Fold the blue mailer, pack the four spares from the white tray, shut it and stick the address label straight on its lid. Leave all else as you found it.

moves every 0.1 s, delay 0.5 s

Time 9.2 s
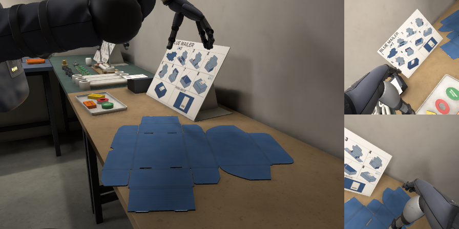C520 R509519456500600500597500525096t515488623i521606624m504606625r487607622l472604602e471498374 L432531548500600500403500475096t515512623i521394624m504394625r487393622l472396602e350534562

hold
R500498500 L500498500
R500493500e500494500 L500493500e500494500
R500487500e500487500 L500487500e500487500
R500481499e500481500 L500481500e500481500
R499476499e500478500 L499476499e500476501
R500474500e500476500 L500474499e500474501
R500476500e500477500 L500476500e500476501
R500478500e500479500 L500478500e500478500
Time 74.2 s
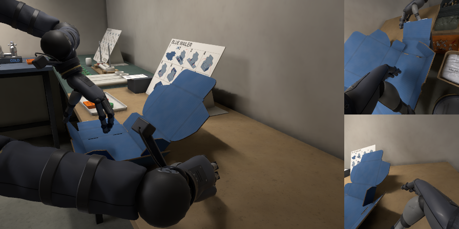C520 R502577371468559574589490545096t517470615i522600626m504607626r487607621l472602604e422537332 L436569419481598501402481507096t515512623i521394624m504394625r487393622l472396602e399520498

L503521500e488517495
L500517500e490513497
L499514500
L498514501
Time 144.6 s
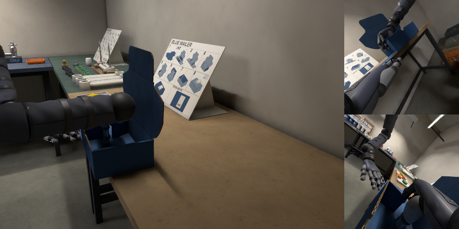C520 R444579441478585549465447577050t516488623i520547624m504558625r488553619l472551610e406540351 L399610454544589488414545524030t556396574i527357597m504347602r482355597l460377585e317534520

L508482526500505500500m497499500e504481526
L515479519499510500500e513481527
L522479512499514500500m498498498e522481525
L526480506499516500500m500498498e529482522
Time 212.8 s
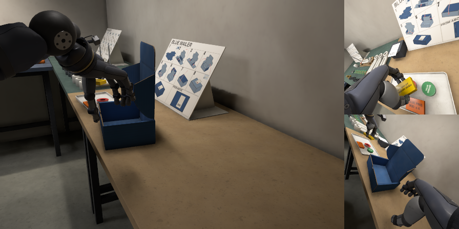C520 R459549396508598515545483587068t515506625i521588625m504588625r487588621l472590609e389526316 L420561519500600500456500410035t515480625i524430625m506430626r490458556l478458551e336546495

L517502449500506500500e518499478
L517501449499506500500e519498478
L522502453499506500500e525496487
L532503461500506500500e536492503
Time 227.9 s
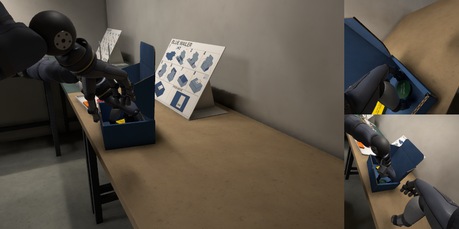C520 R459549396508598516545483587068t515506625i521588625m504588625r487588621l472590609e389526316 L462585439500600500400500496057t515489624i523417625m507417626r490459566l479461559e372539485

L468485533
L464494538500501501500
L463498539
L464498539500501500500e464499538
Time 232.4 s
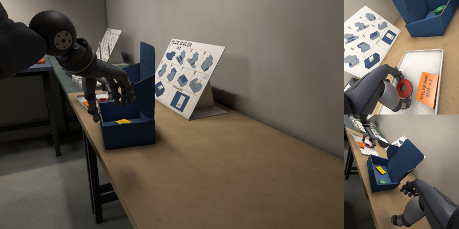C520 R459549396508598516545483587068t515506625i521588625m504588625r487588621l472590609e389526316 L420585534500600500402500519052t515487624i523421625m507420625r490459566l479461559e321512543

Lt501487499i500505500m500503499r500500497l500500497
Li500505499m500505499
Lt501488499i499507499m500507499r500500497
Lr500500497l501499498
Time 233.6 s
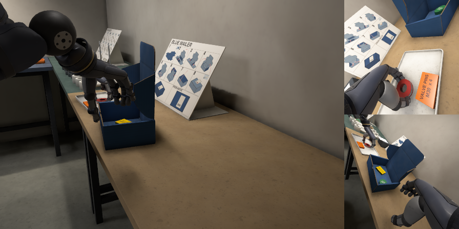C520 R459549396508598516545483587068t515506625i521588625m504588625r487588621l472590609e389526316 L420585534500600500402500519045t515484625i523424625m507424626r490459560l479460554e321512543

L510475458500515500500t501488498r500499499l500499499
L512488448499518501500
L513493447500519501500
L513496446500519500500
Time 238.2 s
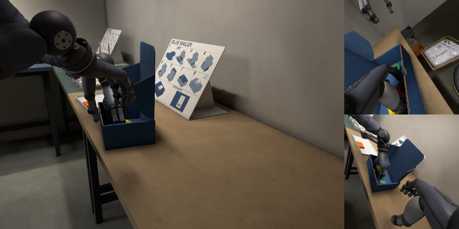C520 R459549396508598516545483587068t515506625i521588625m504588625r487588621l472590609e389526316 L448586456500600500446500584061t515491624i524416625m507415625r490459563l478460557e368531515

L500470500t500514500i500486500m500486500
L500457500
L497453503
L487460514
L476472528
L471485539
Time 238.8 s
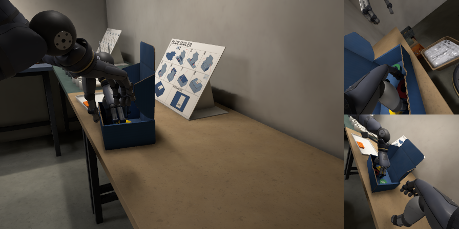C520 R459549396508598516545483587068t515506625i521588625m504588625r487588621l472590609e389526316 L448581456500600500446500584076t515498625i524407626m506408626r490460566l479461559e369530516

L473493546500501501500
L478497549
L482498551
L483498552500501500500
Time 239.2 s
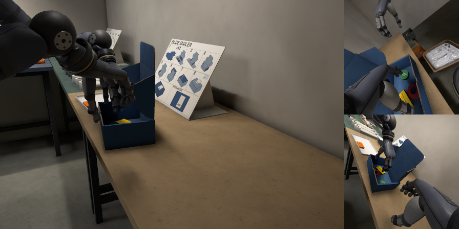C520 R459549396508598516545483587068t515506625i521588625m504588625r487588621l472590609e389526316 L445564460500600500446500584090t515506624i524401625m507401625r490460566l479461559e366526525

L481499551
L477501549500501500500
L473503547500501501500
L470504546500502501500
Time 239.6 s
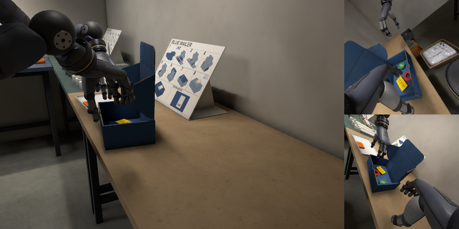C520 R459549396508598516545483587068t515506625i521588625m504588625r487588621l472590609e389526316 L434560479500600500447500585090t515506624i524401625m507401625r490460566l479461559e352519537

L469507543
L473517536500501500500
L478525529500501500500
L488519517
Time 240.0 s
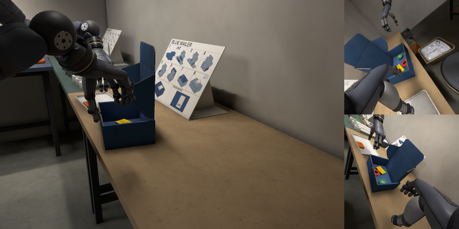C520 R459549396508598516545483587068t515506625i521588625m504588625r487588621l472590609e389526316 L425560501500600500448500585090t515506624i524401625m507401625r490460566l479461559e337510546

L496507506
hold
hold
L499514501
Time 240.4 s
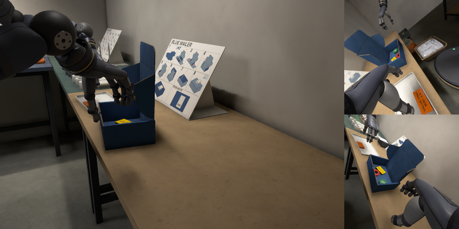C520 R459549396508598516545483587068t515506625i521588625m504588625r487588621l472590609e389526316 L412566518500600500450500586090t515506624i524401625m507401625r490460566l479461559e326503549

L499529504501499500500
L499533503
L500528501
L500521500500500500500
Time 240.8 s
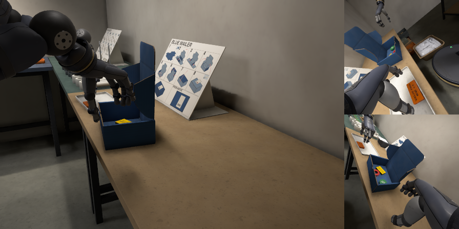C520 R459549396508598516545483587068t515506625i521588625m504588625r487588621l472590609e389526316 L410569521500600500450500587090t515506624i524401625m507401625r490460566l479461559e325503549

L500515499
L500508499
hold
hold
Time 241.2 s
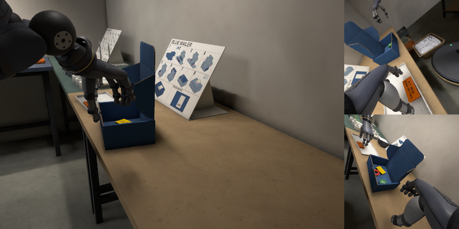C520 R459549396508598515545483587068t515506625i521588625m504588625r487588621l472590609e389526316 L410580522500600500449500586090t515506624i524401625m507401625r490460566l479461559e326509546

hold
Lt500495500i500505500m500505500
hold
Lt500495500i500504500
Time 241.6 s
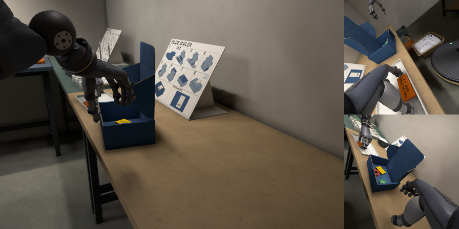C520 R459549396508598516545483587068t515506625i521588625m504588625r487588621l472590609e389526316 L410585521500600500449500586090t515506624i524401625m507401625r490460566l479461559e327511545

Lt500495500i500504500m500505500
Lt500495500i500504500m500505500
Lt500495500i500504500m500505500
Lt500495500i500504500m500505500
Lt500495500i500504500m500505500
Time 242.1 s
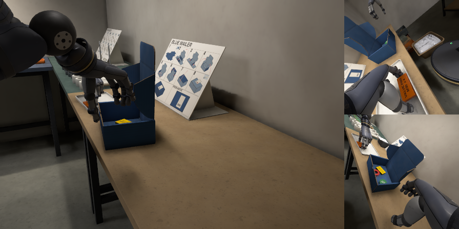C520 R459549396508598516545483587068t515506625i521588625m504588625r487588621l472590609e389526316 L410585521500600500449500586080t515501624i524406626m507405625r490460566l479461559e327511545

Lt500496500i500505500m500505500
Lt500499500i500501500m500501500
Lt500494500i500501500m500502499r500500499
Lt500489500i500503500m500504499r500500497l500500497
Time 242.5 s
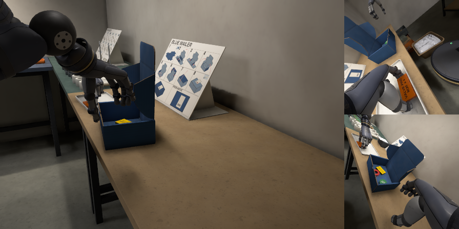C520 R459549396508598516545483587068t515506625i521588625m504588625r487588621l472590609e389526316 L410585521500600500449500586069t515495624i524411625m506411625r490460566l479461559e327511545

Lt500487500i500505500m500505499
Lr500500497
Lt500488500i499507500m500507500r500500497l501500498
Lr500500497l501499498
Lr500500497l500499498
Lt501488499i500506500r500500497l500500498
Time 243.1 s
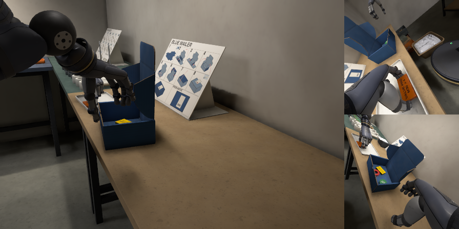C520 R459549396508598516545483587068t515506625i521588625m504588625r487588621l472590609e389526316 L410585521500600500449500586066t515493624i524412625m507412625r490460564l479460558e327511545

Ll500500498
L500491500
L500477500t501488500r499499498l500499498
L501462500500499500500
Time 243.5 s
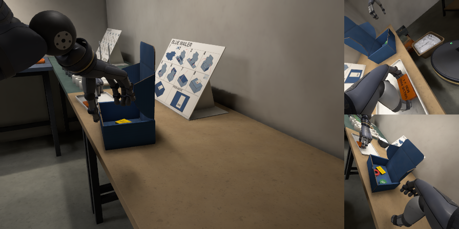C520 R459549396508598516545483587068t515506625i521588625m504588625r487588621l472590609e389526316 L410585521500600500449500586065t515493625i523413625m507413626r491460560l479460555e327511545

L502452497500498500500
L508455489500494500500r500498499l500499499
L517469476500488500500
L524482468500484500500
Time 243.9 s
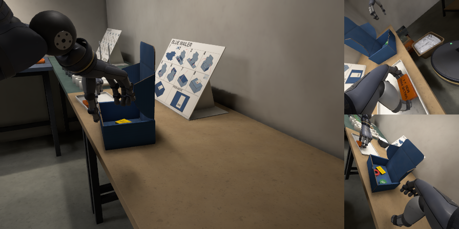C520 R459549396508598515545483587068t515506625i521588625m504588625r487588621l472590609e389526316 L410581522500600500449500586065t515493624i524413625m507413626r490460558l479460552e326509546

L525491465500482500500
L526494464499481500500
L526496462499481500500
L524497458500482500500
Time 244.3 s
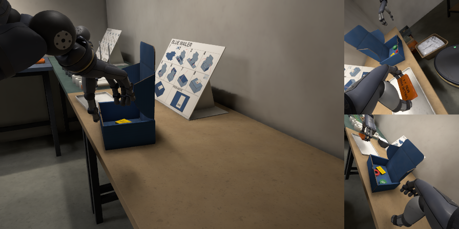C520 R459549396508598515545483587068t515506625i521588625m504588625r487588621l472590609e389526316 L414564517500600501441499581065t515493624i524413625m507413626r490458556l478458551e325503549

L521499453500483500500
L519500449500485499500
L518502448500487499500
L521502451500487500500
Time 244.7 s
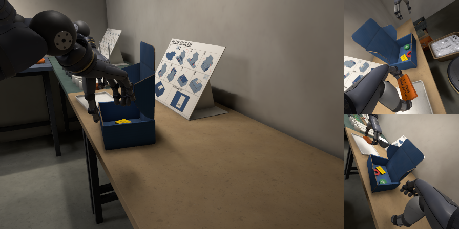C520 R459549396508598515545483587068t515506625i521588625m504588625r487588621l472590609e389526316 L425561501499600500422499562065t515493624i524413625m507413626r490458556l478458551e333511545

L528503457500487500500
L538503469500487500500
L547504483501487500500
L540503494501490499500
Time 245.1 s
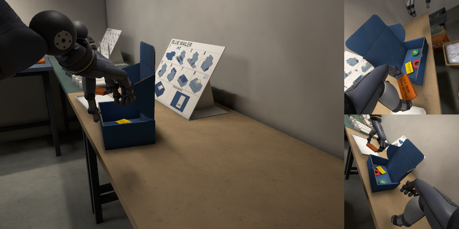C520 R459549396508598515545483587068t515506625i521588625m504588625r487588621l472590609e389526316 L434561480500600500410500544065t515493624i524413625m507413626r490458556l478458551e345525533

L520501499
L504500501
hold
hold
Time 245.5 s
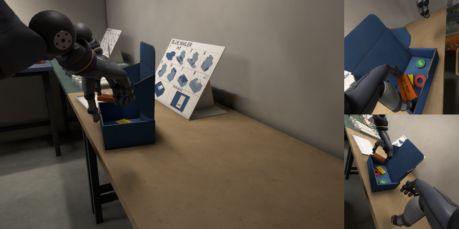C520 R459549396508598515545483587068t515506625i521588625m504588625r487588621l472590609e389526316 L450562466499600500403499525065t515493624i524413625m507413626r490458556l478458551e362533516

hold
L500519500
L499536500
L498540499
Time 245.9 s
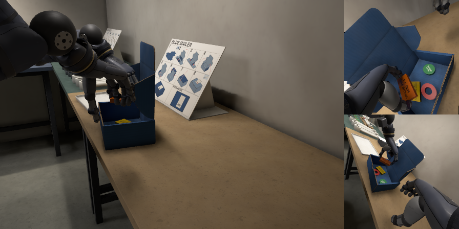C520 R459549396508598515545483587068t515506625i521588625m504588625r487588621l472590609e389526316 L455562466500600500402500521065t515493624i524413625m507413626r490458556l478458551e365533513

L499534500
L500525500
L500515500
L500507500
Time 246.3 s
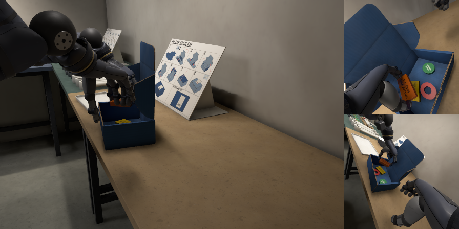C520 R459549396508598516545483587068t515506625i521588625m504588625r487588621l472590609e389526316 L455570466500600500402500521065t515493625i524413625m507413626r490458556l478458551e363535512

hold
hold
Lt501491500i499504500m500505499r500499500
Lt500497500i500501500m500502500
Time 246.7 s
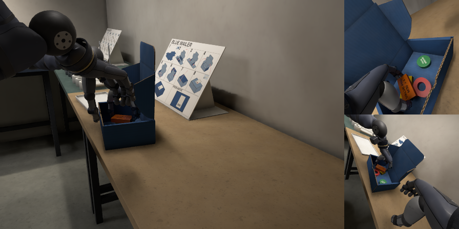C520 R459549396508598516545483587068t515506625i521588625m504588625r487588621l472590609e389526316 L455581466500600500402500521065t515493625i524413625m507413626r490458556l478458551e361537510

Lt500501500i500499500m500499500r500501500
Lt500502500i500498500m500498500r500501500
Lt500503500i500497500m500496500
Lt500504500i500496500m500496500
Lt500504500i500496500m500496500r500500503l500502504
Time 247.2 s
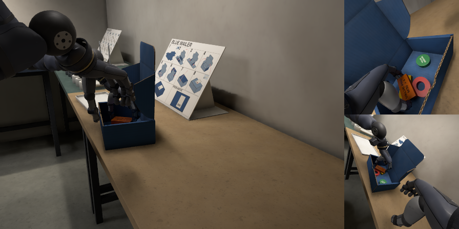C520 R459549396508598516545483587068t515506625i521588625m504588625r487588621l472590609e389526316 L455582466500600500402500521065t516493625i524413625m507413625r490457556l478458551e360537510

Lr500501504l500501503
Lr500501508l501502506
Ll500500503
Ll500500503
Lr500500502l500500502
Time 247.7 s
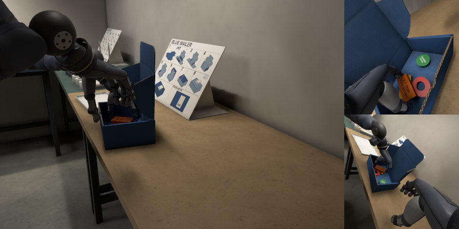C520 R459549396508598516545483587068t515506625i521588625m504588625r487588621l472590609e389526316 L455582466500600500402500521075t516498624i524408625m507408626r490458557l478459552e360537510

hold
Lr500500501
Re507485486 Ll500500501
Re515469474
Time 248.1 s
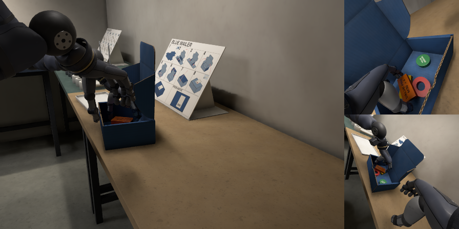C520 R459549396508598516545483587068t515506625i521588625m504588625r487588621l472590609e389526316 L455582466500600500402500521078t516500624i524407625m507407626r490459565l478460557e360537510

Re519461471
Re520460475 Ll501501501
Re520459479
Re520460483
Re520462487
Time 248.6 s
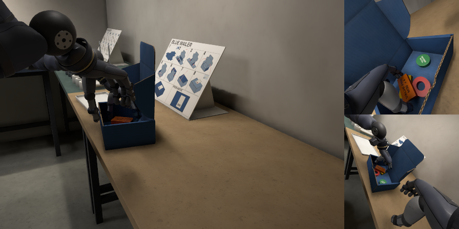C520 R459549396508599515545483588068t515506625i521588625m504588625r487588621l472590609e392519311 L455582466500600500402500521078t516500624i524407625m507407626r490459566l478460559e360537510

Re519465491
Re517469495
Re515473497
Re513476498
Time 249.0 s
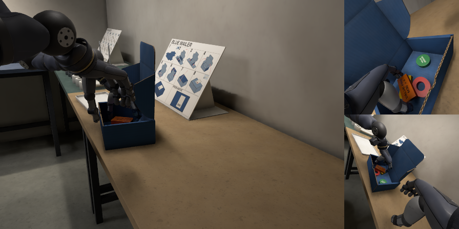C520 R459549396508599515545483587068t515506625i521588625m504588625r487588621l472590609e401502302 L455581466500600500402500521078t516500624i524407625m507407626r490459566l479461560e360537510

Re511481500
Re509484500
Re508487501
Re507488501
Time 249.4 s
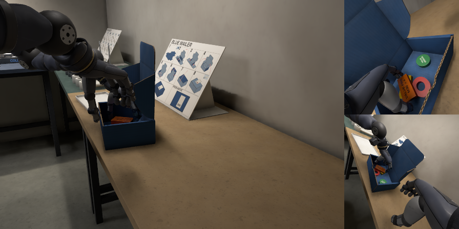C520 R459549396508599515545483587068t515506625i521588625m504588625r487588621l472590609e408489299 L455582466500600500402500521078t516500624i524407625m507407626r490459566l479461560e360537510

Re506490501
Re505492501
Re505493502
hold
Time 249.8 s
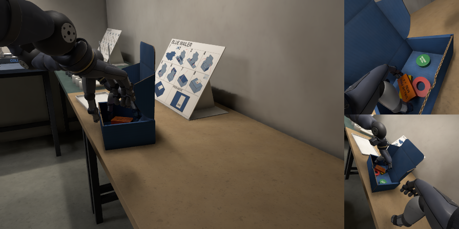C520 R459549396508598515545483587068t515506625i521588625m504588625r487588621l472590609e412482299 L455582466500600500402500521078t516500624i524407625m507407626r490459566l479461560e360537510

Re504493501
hold
Re505491501
hold
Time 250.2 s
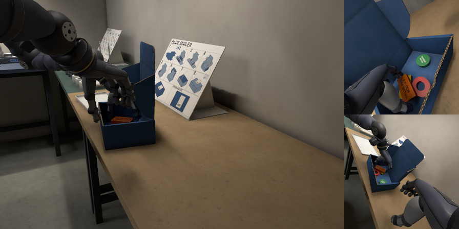C520 R459549396508598515545483587068t515506625i521588625m504588625r487588621l472590609e415478299 L455582466500600500402500521078t516500624i524407625m507407626r490459566l479461560e360537510

Re504495502
Re504494501
hold
Re503496501
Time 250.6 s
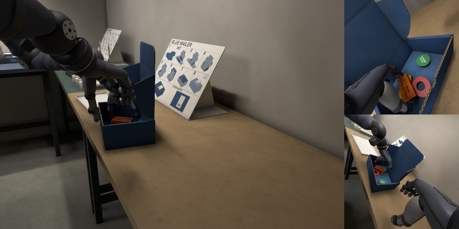C520 R459549396508599515545483587068t515506625i521588625m504588625r487588621l472590609e416475299 L455582466500600500402500521078t516500624i524407625m507407626r490459566l479461560e360537510

hold
hold
hold
hold
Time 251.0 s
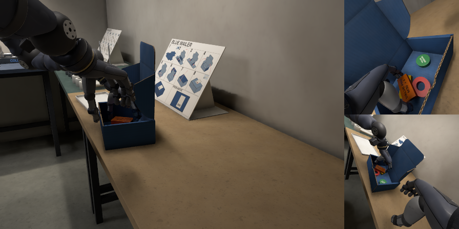C520 R460549396508598516545483587068t515506625i521588625m504588625r487588621l472590609e417473300 L455582466500600500402500521078t516500624i524407625m507407626r490459566l479461560e360537510

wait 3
Re496505499
hold
Re496508500
hold
Re497506500
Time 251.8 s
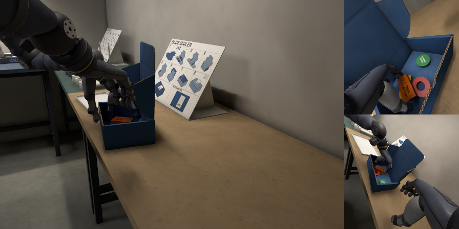C520 R459549396508598515545483587068t515506625i521588625m504588625r487588621l472590609e418472300 L455582466500600500402500521078t516500624i524407625m507407626r490459566l479461560e360537510

hold
Re496507499
hold
Re495507498
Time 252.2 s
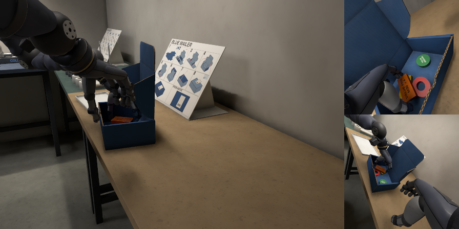C520 R459549396508599515546483587068t515506625i521588625m504588625r487588621l472590609e416475300 L455582466500600500402500521078t516500624i524407625m507407626r490459566l479461560e360537510

Re495508499
Re495510500
Re495508499
Re495510500
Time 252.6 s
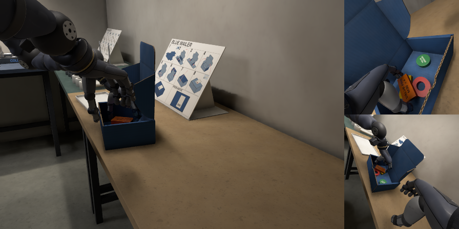C520 R459549396508598515545483587068t515506625i521588625m504588625r487588621l472590609e415477299 L455582466500600500402500521078t516500624i524407625m507407626r490459566l479461560e360537510

Rt500497500i500503501m500502500r500503500l500502499e494510499 L499499500
R500497498506500497500t500489500i500511501m500510500r500511500l500509496 L500486500
R502493496512500493500t500482499i500517499m500518500r500518500l500511495 L500470500
R503491495516500491500l500512494 L495459500t499500500
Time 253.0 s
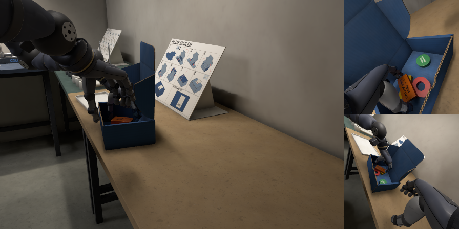C520 R459549396508598515545483587068t515506625i521588625m504588625r487588621l472590609e413481299 L455582466500600500402500521078t516500624i524407625m507407626r490459566l479461560e360537510

R503492496517500491500 L487456500
R504492496517500491500 L472466501500501501500
R504491497517500491500 L458482503500502501500e474497520
R504490497516500491500 L455494516500502500500
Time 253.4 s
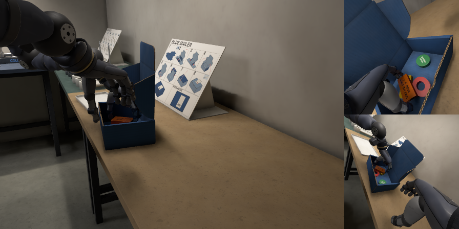C520 R460548396511597521545476586081t515499625i521596626m504594626r487595622l472595607e410479297 L455578466500600500402500521078t516500624i524407625m507407626r490459566l479461560e361536511

R503489498516500491500 L461497530500503500500
R503489502516502491500 L471498542499503501500
R504489505515505491500 L480498548499503501500
R505488509513509491500e497521503 L484498550500503501500
